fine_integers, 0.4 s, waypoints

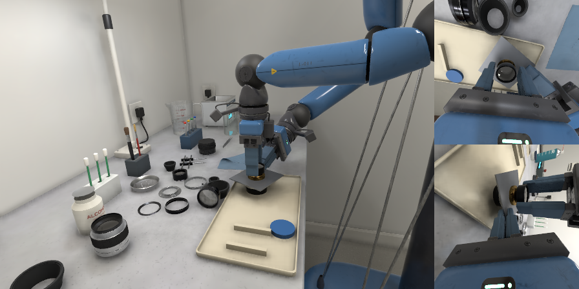R 402 -80 42, 69 58 -44, 34 28 90, 7. L 426 -30 70, 0 0 -100, -38 -92 0, 49. Base. Camera 544 517 330, -5 -94 -33, -99 8 -7
40193,-8042,4208,9904,21237,13205,717,42604,-3034,7019,30815,-6088,32,4868,0,0,0

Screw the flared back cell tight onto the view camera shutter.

40175,-8079,4016,9952,21334,13054,14,42185,-2861,7065,31139,4162,38,4868,-1,3,0
